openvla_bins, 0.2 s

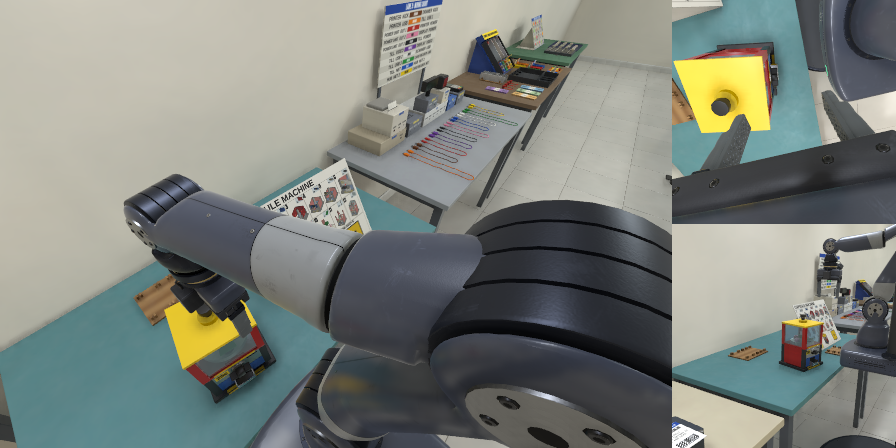R -182 149 457, 0 72 69, 77 44 -46, 80. Base. Camera 1560, 0 -72 -70

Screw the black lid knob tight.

done
